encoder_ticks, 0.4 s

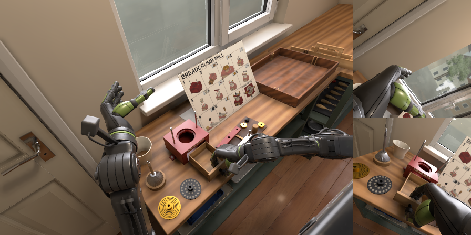R joints 29 27 -58 129 12 -91 65, 376 -32 40, 0 17 -99, 100 10 2, 28, tips 15 25 124, 24 68 125, 6 68 125, -10 43 55, -22 42 50. L joints 33 18 -1 128 34 -64 103, 529 147 416, 50 -86 14, -87 -49 10, 96, tips 15 12 123, 21 -106 124, 4 -106 125, -13 -107 122, -28 -104 102. Torso joints 425. Base. Camera 109 237 682, 66 -31 -69, -54 -83 -13
2382,2357,1384,3520,2180,1007,2792,28,15,25,124,24,68,125,6,68,125,-10,43,55,-22,42,50,2427,2248,2037,3507,2430,1318,3215,96,15,12,123,21,-106,124,4,-106,125,-13,-107,122,-28,-104,102,425,0,0,2048

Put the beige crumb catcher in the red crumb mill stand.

2387,2354,1389,3506,2185,1015,2786,13,17,46,118,23,59,123,6,59,121,-10,43,56,-22,42,50,2427,2247,2036,3506,2431,1319,3214,96,15,12,123,21,-106,124,4,-106,125,-13,-107,122,-28,-104,102,425,0,0,2048
